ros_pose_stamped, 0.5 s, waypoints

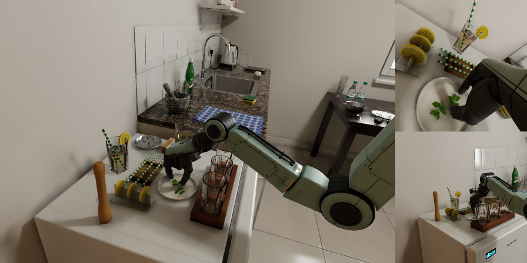R 612 -134 28, 0 -1 -100, 95 -31 1, 17, tips 20 31 149, 21 81 150, 8 53 84, -13 49 75. Camera 407 459 527, 22 -87 -45, -95 -29 9
pose: {position: {x: 0.6118, y: -0.1341, z: 0.0284}, orientation: {x: 0.809, y: 0.588, z: -0.001, w: 0.004}}
gripper: {position: 0.0170}
thumb: {thumb_x: 0.0198, thumb_y: 0.0306, thumb_z: 0.1486}
index: {index_x: 0.0209, index_y: 0.0808, index_z: 0.1500}
middle: {middle_x: 0.0080, middle_y: 0.0526, middle_z: 0.0840}
ring: {ring_x: -0.0133, ring_y: 0.0493, ring_z: 0.0749}

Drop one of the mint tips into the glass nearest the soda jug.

pose: {position: {x: 0.6117, y: -0.1341, z: 0.0453}, orientation: {x: 0.809, y: 0.588, z: -0.001, w: 0.004}}
gripper: {position: 0.0162}
thumb: {thumb_x: 0.0194, thumb_y: 0.0308, thumb_z: 0.1487}
index: {index_x: 0.0205, index_y: 0.0814, index_z: 0.1501}
middle: {middle_x: 0.0080, middle_y: 0.0524, middle_z: 0.0892}
ring: {ring_x: -0.0133, ring_y: 0.0483, ring_z: 0.0789}
